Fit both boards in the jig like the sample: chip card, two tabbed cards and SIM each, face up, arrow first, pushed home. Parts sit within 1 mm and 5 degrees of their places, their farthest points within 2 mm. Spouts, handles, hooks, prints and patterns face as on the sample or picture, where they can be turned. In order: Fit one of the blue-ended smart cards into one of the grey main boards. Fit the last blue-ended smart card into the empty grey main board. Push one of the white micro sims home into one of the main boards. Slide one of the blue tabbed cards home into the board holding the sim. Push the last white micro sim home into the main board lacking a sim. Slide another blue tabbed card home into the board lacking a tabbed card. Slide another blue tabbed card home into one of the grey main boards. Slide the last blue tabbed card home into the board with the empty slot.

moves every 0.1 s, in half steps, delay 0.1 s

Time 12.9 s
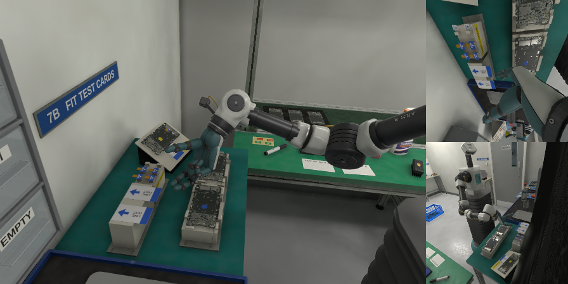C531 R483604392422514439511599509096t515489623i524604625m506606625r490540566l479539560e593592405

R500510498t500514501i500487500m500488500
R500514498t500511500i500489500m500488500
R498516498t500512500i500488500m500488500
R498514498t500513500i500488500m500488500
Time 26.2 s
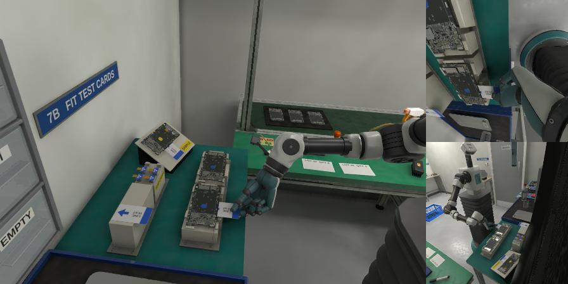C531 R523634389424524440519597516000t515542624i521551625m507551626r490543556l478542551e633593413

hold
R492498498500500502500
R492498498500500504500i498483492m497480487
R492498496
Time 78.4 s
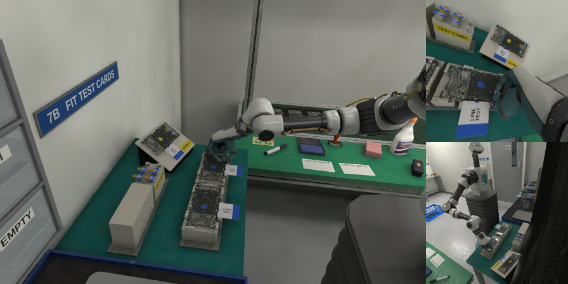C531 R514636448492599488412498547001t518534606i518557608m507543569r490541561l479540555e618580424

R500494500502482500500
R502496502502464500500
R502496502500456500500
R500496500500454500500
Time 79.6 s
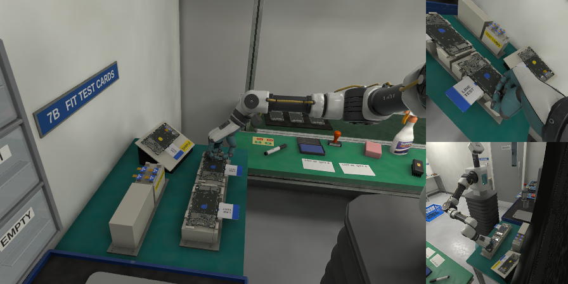C531 R514636449501599486402499481001t518534606i518557608m507543569r490541561l479540555e609574429

hold
R500498498506498502500
R500498500518494507500
R500496502520492509500
R500496502514496508500
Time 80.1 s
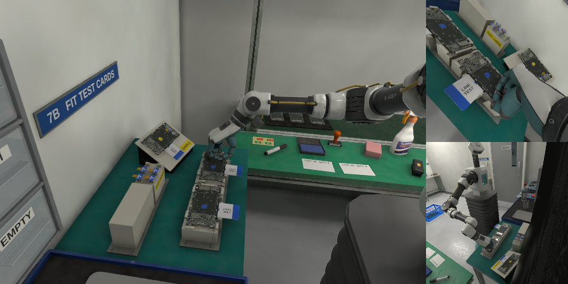C531 R514636449499600494402497478001t518534606i518557608m507543569r490541561l479540555e610574429

R500496502502498504500
R502498500490500500500
R500498502482500495500
R500500502480500495500
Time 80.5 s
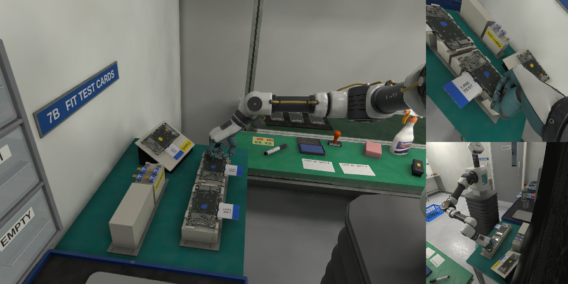C531 R514636450497600493403495477001t518534606i518557608m507543569r490541561l479540555e611572430

R498498500482500495500
R500498500488500498500
R500498500496502498500
R502498502504504494500
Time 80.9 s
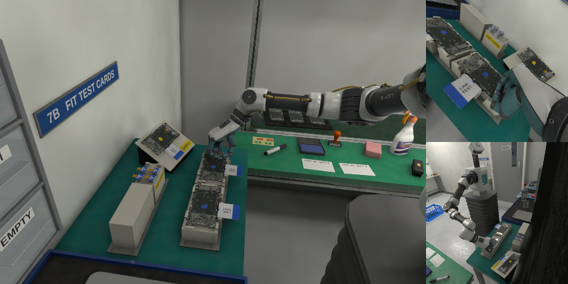C531 R514636450499598481403495478001t518534606i518557609m507543569r490541561l479540555e606574429

R502498500508506492500
R500498498510510492500
R500498498508514494500
R502496498506518498500
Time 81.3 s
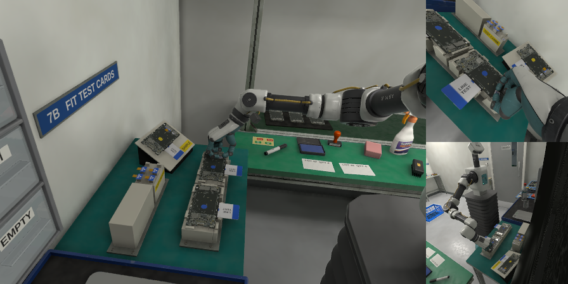C531 R514636451503599487401501483001t518534606i518557608m507543569r490541561l479540555e607575429

R502498498506520500500
R500498498504522500500
R500498498504522500500
R500498500504524500500
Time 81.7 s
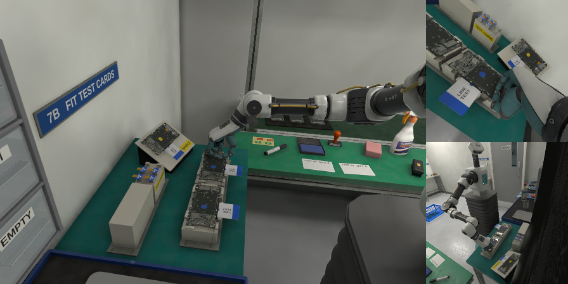C531 R514636451502599490400502498001t517534606i518557608m507543569r490541561l479540555e611574429

R500498500504524502500
R500498500504522504500
R500498500502516504500
Ri501496498m500501499r500500499
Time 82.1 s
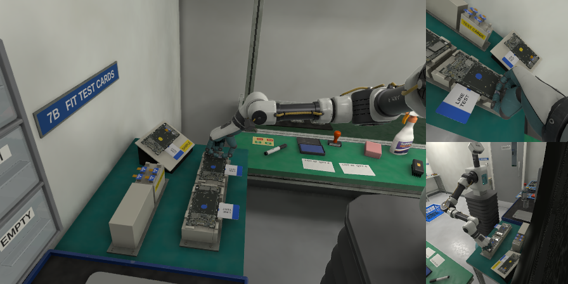C531 R514636452498600492401500514001t517534606i518557608m507543569r490541561l479540555e614574428

R500498498500502500500
hold
hold
Rt500501500i500498499
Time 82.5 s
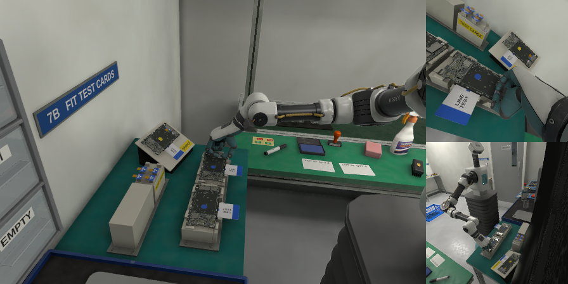C531 R514636452498600492401499516002t517534606i519557608m507544568r490541561l479540555e615575428

Rt499500500i499500500
Rt500498500i500502500
Rt500497500i500503500
Rt500498500
Rt500501500
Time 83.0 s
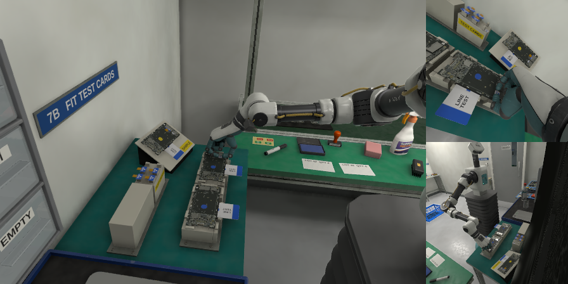C531 R514636452498600492401499516004t517532606i519558608m507544568r490541561l479540555e615575428

R498496498498498500500
R498496496490494500500
R500496492488492500500
R500496488
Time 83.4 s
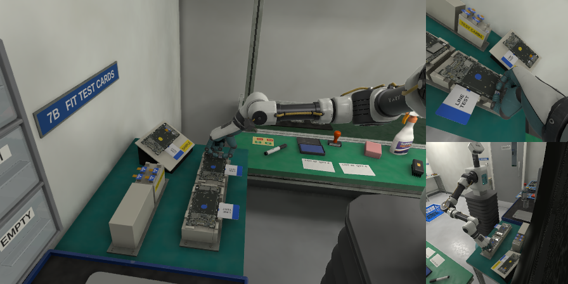C531 R514636452498599489401500514004t517533606i518559608m507544568r490541561l479540555e614574428

R500496486i500502500m500500502r500500502l500500501
R502496486i500501500m500499503l500500502
R506496490m500499504r500500503
R510496494m500500504l500500502
